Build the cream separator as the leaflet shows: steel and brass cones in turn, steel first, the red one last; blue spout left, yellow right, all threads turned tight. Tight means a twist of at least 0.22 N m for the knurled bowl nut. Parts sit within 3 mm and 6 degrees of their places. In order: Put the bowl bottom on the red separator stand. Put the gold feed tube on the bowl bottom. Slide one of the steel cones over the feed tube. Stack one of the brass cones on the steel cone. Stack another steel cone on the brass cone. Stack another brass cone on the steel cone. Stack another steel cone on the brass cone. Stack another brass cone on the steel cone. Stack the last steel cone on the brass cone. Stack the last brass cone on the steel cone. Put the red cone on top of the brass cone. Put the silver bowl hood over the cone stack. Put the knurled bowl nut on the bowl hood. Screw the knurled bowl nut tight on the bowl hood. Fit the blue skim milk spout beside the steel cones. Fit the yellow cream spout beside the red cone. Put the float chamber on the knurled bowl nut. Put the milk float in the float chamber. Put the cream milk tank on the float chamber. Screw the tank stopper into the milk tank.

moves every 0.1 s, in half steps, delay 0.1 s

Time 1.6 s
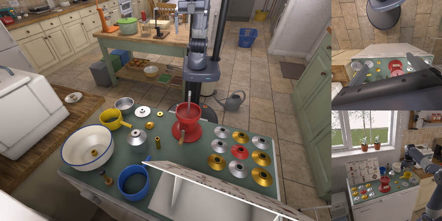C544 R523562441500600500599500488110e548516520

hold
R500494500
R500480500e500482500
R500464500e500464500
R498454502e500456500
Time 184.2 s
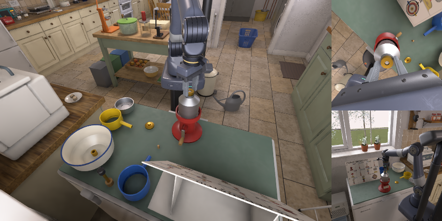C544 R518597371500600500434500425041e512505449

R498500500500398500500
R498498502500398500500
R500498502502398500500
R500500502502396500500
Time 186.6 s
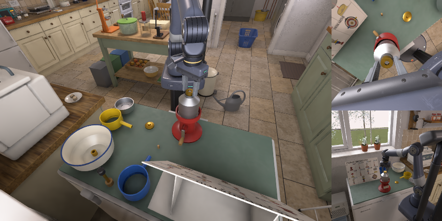C544 R518597371500600500432500573041e512505448

hold
hold
hold
R498498502500500498460
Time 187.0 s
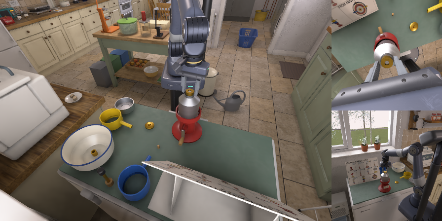C544 R518597371500600500410499544041e512505448

R498498502500500498460
R498498500500500500462
hold
hold
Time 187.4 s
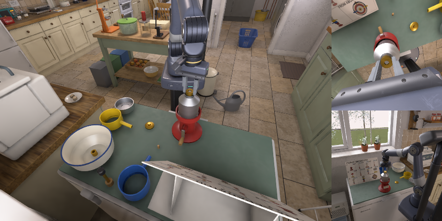C544 R518597371500600500410500544030e512505448

hold
R500500500500524500500
R500500500500568500500
R500500500500600502500
R498500500500610502500
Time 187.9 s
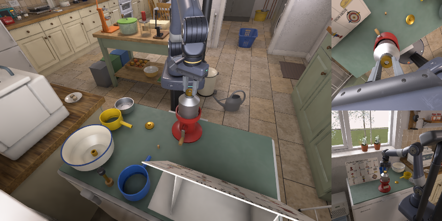C544 R518597371500600500423500564030e512505448

R498500500500610502500
R498500500500608502500
R498500500500608502500
R498500500500608502500
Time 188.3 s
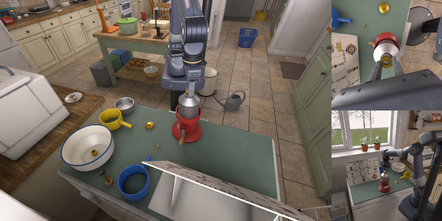C544 R518597371501600500505500600030e512505449

R498500502500610502500
R498500502500608502500
R498500502500608502500
R498500502500608502500
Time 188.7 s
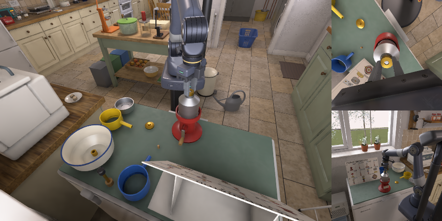C544 R518597371500600500577500564030e512505449

R500500502500608502500
R500500502500608502500
R500500502500610500500
R500500502500610500500
